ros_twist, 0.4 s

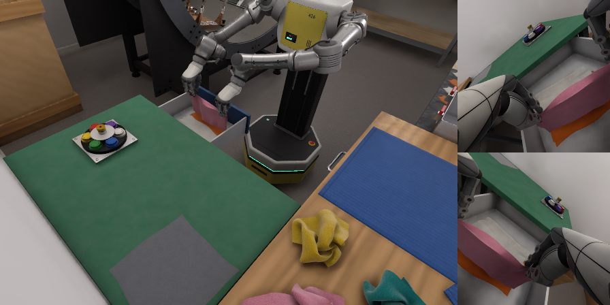R 665 -239 824, 1 0 -100, 100 1 1, 0, tips 16 36 134, 25 49 134, 7 49 135, -11 46 60. L 669 -37 817, 1 0 -100, -100 6 -1, 0, tips 16 -38 135, 26 -52 135, 6 -53 136, -11 -46 60. Base. Camera 1447 606 1593, -56 -42 -71, -65 76 6

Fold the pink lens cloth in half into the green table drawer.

right_twist: {linear: {x: 0.117, y: -0.004, z: -0.089}, angular: {x: 0.00, y: 0.00, z: 0.00}}
right_gripper: {position: 0.000}
right_thumb: {thumb_x: 0.000, thumb_y: 0.000, thumb_z: 0.000}
right_index: {index_x: 0.000, index_y: 0.000, index_z: 0.000}
right_middle: {middle_x: 0.000, middle_y: 0.000, middle_z: 0.000}
right_ring: {ring_x: 0.000, ring_y: 0.000, ring_z: 0.000}
left_twist: {linear: {x: 0.117, y: -0.005, z: -0.088}, angular: {x: 0.00, y: 0.00, z: 0.00}}
left_gripper: {position: 0.001}
left_thumb: {thumb_x: 0.000, thumb_y: 0.000, thumb_z: 0.000}
left_index: {index_x: 0.000, index_y: 0.000, index_z: 0.000}
left_middle: {middle_x: 0.000, middle_y: 0.000, middle_z: 0.000}
left_ring: {ring_x: 0.000, ring_y: 0.000, ring_z: 0.000}
cmd_vel: {linear: {x: 0.000, y: 0.000}, angular: {z: 0.000}}
